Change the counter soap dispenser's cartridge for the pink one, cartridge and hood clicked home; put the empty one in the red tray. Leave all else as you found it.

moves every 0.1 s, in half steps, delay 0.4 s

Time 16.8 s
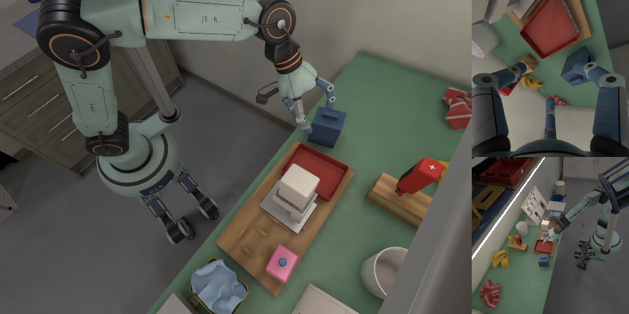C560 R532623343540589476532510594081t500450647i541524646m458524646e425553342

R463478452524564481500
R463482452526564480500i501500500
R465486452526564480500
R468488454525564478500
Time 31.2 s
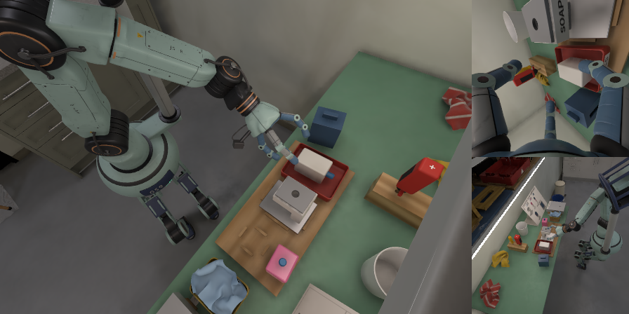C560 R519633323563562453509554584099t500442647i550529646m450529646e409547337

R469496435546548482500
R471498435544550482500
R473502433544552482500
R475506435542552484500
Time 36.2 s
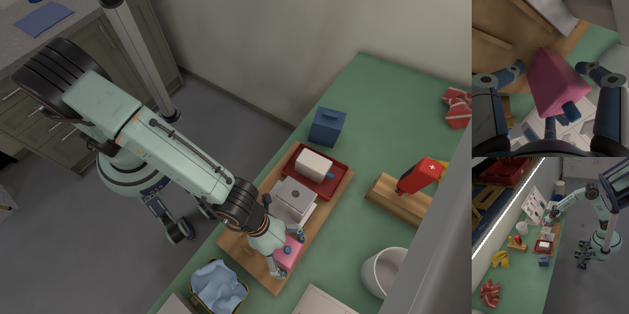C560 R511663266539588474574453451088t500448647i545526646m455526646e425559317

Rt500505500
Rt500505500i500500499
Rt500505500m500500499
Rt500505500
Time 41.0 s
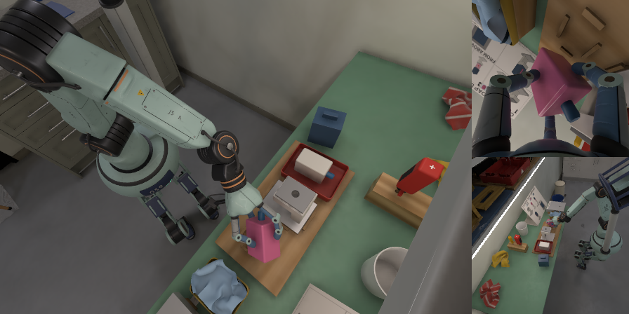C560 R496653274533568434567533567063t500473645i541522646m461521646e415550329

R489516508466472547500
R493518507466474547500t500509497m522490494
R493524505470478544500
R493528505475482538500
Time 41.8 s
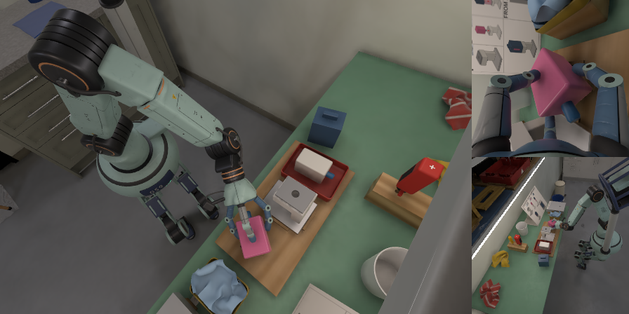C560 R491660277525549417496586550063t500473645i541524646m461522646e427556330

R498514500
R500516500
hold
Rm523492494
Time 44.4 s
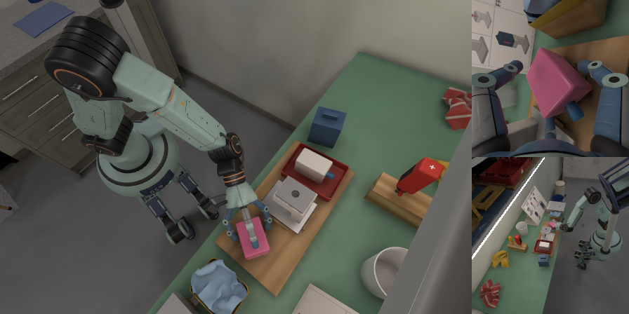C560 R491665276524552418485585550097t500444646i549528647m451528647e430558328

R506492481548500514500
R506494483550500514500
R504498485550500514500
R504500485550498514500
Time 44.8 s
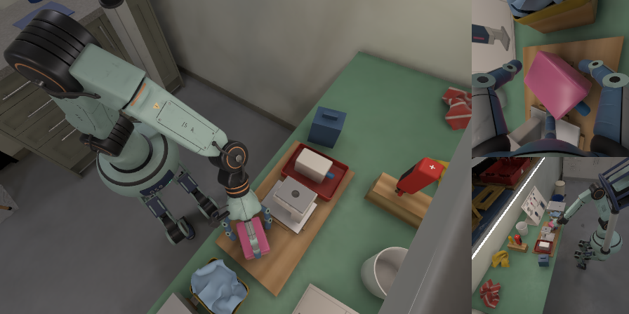C560 R491664274516580443477559577100t500442646i550529647m450529647e421554326

R504502485550498514500
R504502487550500514500
R504504487550500514500
R505506489546500514500
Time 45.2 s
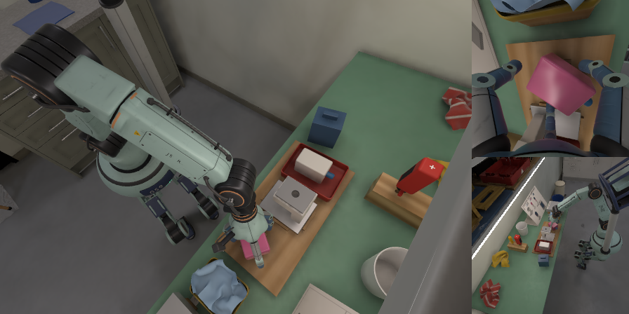C560 R492663272508595471474530592100t500442646i550529647m450529647e423556320

R503508492542500513500
R500512498527500508500
R496518503513500504500
hold
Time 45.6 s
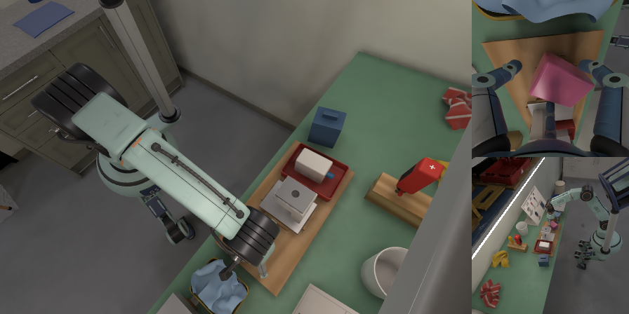C560 R493663270497599512472488595100t500442646i550529647m450529647e431567309

R500506502
hold
R500500500
hold
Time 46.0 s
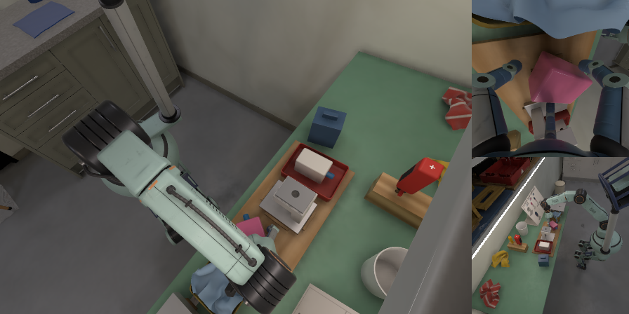C560 R493665270490594533473466590100t500442646i550529647m450529647e437577301

hold
hold
Rt500506500i496498500m504497500
hold
Ri496498500m504497500
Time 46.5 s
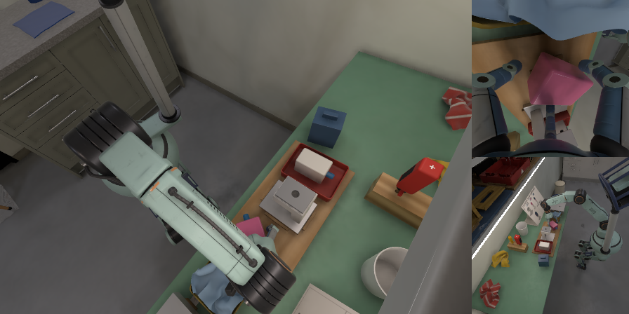C560 R493666270490594533473466590100t500442646i550529647m450529647e437577301

Ri496498500m504498500
Ri496498500m504498500
Rt500496500i496498500m504498500
Ri496498500m504498500
Ri496498500m504498500
Ri496498500m501500500
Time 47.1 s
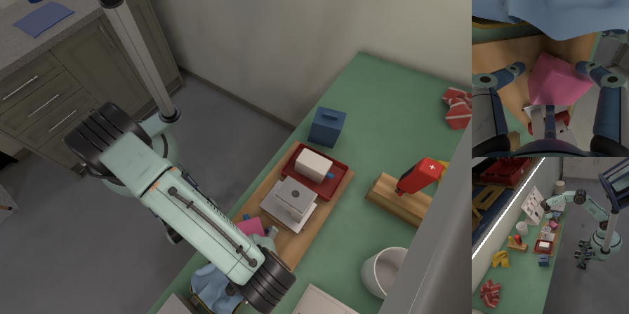C560 R493666270490594533473466590089t500448646i545526647m454526647e437577301

Ri499500500
Rt500507500i493496499m508496499
Rt500516499i483490497m518490497
Rt500523497i473484492m528484492
Rt500520496i471485491m529484491
Rt500511498
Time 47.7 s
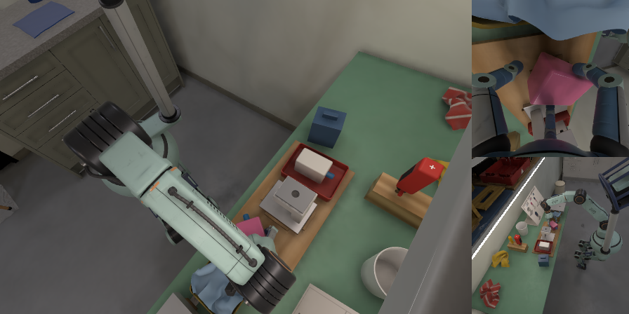C560 R493666270490594533473466590086t500444646i541524647m457525647e437577301

hold
Rm529489492
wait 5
R500478500m529490492
R500454500500504500500
R500436502502520502500i471491492
R500430502505540505500
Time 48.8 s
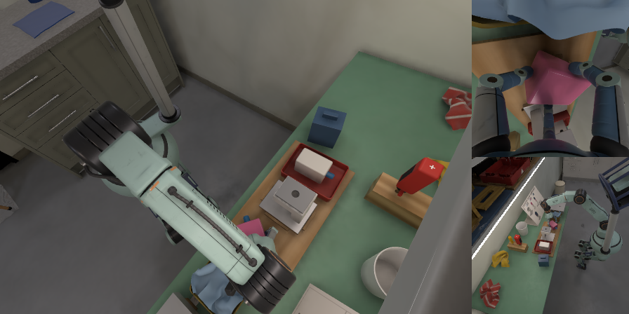C560 R493666270490594533473466590068t500461645i540517646m460518646e437577301

R498438502507554509500
R496452503510562513500
R499462504512566515500i471492492
R499468504512566515500
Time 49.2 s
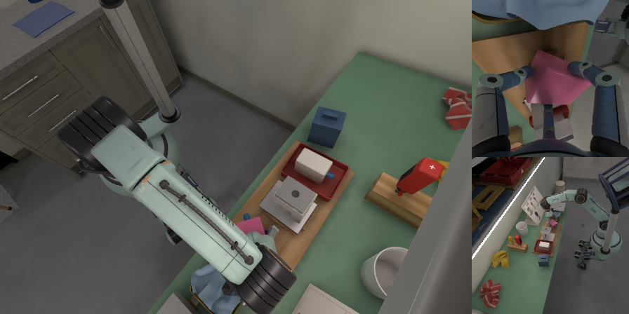C560 R493658270492594533479466592068t500460646i540516646m460518646e435574302

R499470504514564516500
R499472506516564516500
R499476506518564518500
R497476506519562520500
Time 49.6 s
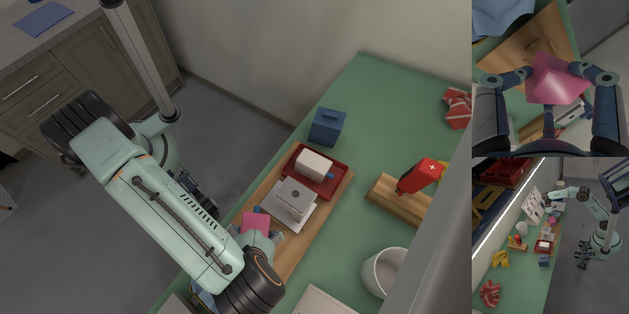C560 R493648271499592540517461590068t500460646i540516646m460518646e431571302

R497476506521560521500
R497478506523560521500m529491492
R499480506525560521500
R499480508525558523500
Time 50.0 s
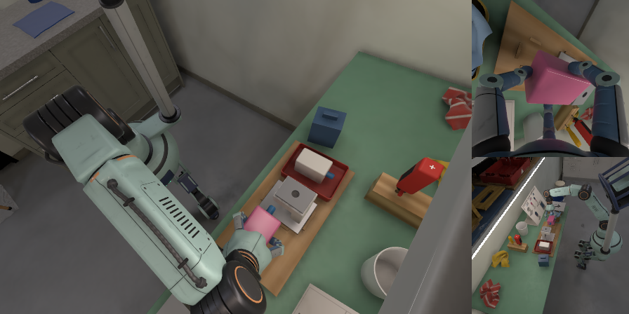C560 R493641273511587548566458562068t500460646i540517646m460518646e427568302

R497482508527558525500
R497484508529556524500i471492492
R497484508532556526500
R499484508532554526500
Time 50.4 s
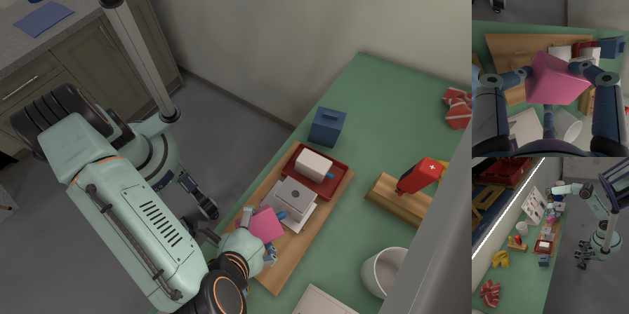C560 R493636274521581555592464518068t500460646i540517646m460518646e424566302

R499484510534552528500m530492492
R497484510536550528500
R497486510536548530500
R497486510538548529500
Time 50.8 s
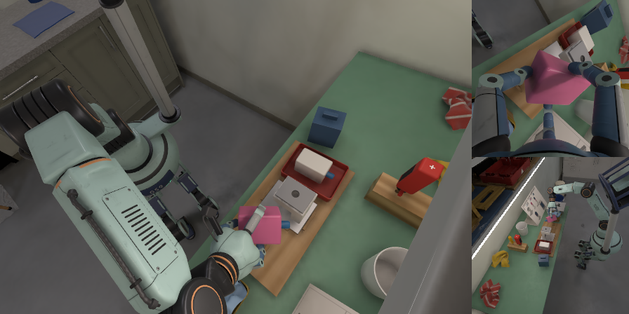C560 R493633276530573561595484472068t500460646i539517646m459517646e421564303

R497486510538546531500
R497486508540544531500
R499486510542544531500
R499486510542542531500m531492491
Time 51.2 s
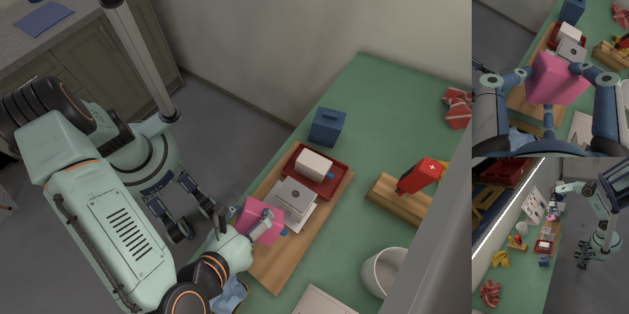C560 R493630279539565565577515439068t500461646i539517646m459518646e418563303

R497484510545540532500
R497484510547538532500
R497486510547536534500i471491491
R499484510547534534500
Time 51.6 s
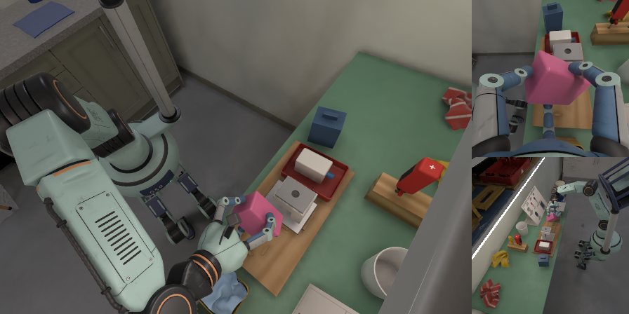C560 R493627281548555569546551427068t500461646i539518646m459518646e416561304

R500480512547532532500
R498476514544528528500
R498472514533518520500
R497474510520510512500
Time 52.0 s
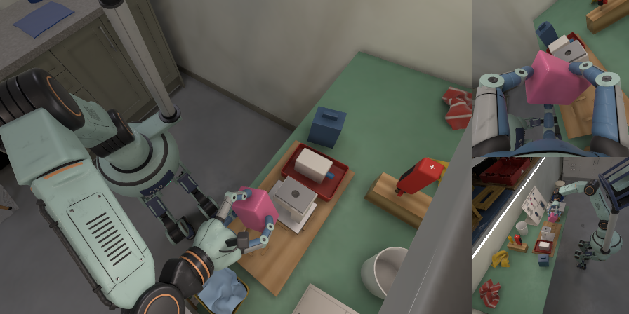C560 R493623283555544571509581442068t500462646i539518646m460519646e414560305

R499484506509504505500i470491491
hold
R500498500500500500500
hold
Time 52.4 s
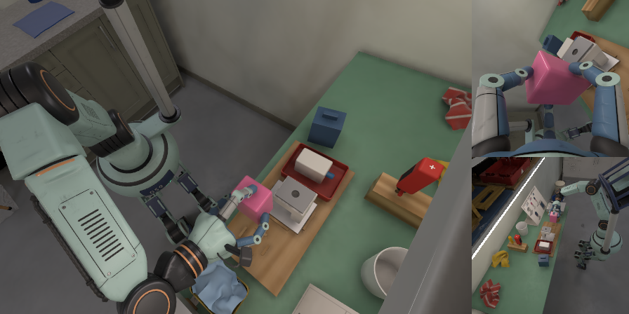C560 R493618286561534571481594471068t500462646i539518646m460519646e413558307

hold
hold
Rm531491491
hold
hold
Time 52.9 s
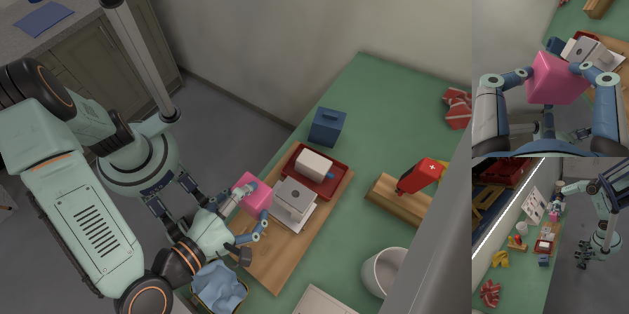C560 R493616287561533571478594474068t500462645i539518646m460519646e412557308

R519500508
R544500514
R572500523502498500500
R589500529i470492491
R584502527500498500500
R572504523500498500500m531491491
R553506517500498500500
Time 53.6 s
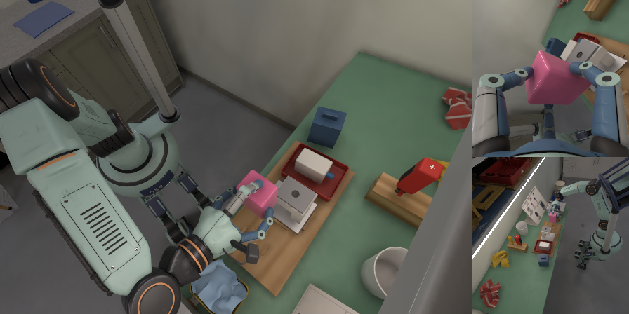C560 R495616288561533571478594474068t500462645i539518646m460519646e414558307

R534510512i469492491
R517512506
R506514501
R500514500
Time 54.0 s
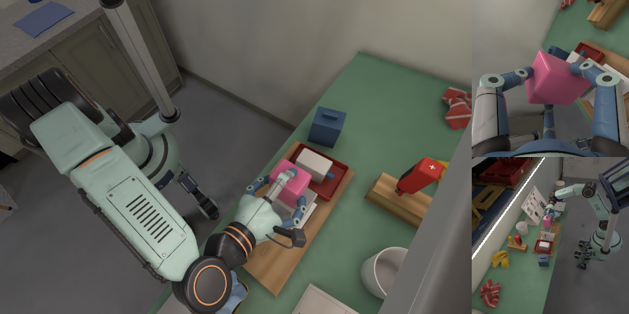C560 R514617295559533573479594474068t500462645i540518646m460519646e422563306

R500514500
Rm531491491
hold
hold
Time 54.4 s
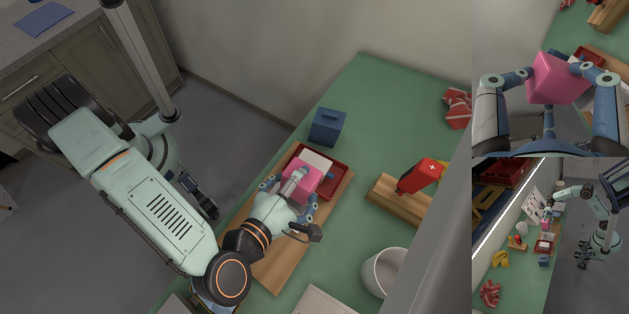C560 R519620296559533574479594474068t500462645i540519646m460519646e425565305

hold
R498500500
R498502500
R500506500
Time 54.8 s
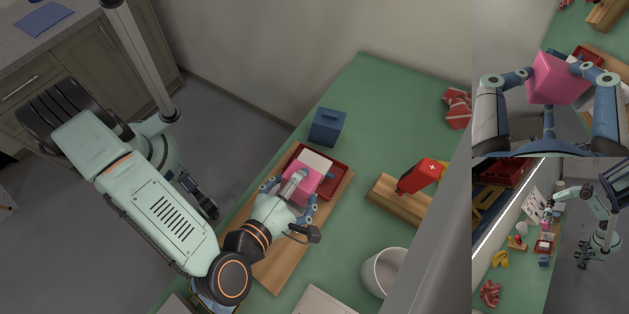C560 R519622296559533573479594474068t500462645i540519646m460520646e426566305

R500508500
R500510500
R500512500m531492491
R500514500m531492491
R500514500t500508498
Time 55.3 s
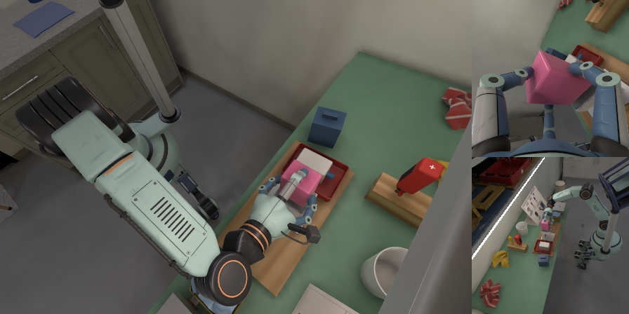C560 R519623296559533573479594474068t500462645i539519646m460519646e426566305

R500510500
R500512500
R502516500
R502518500t500509498
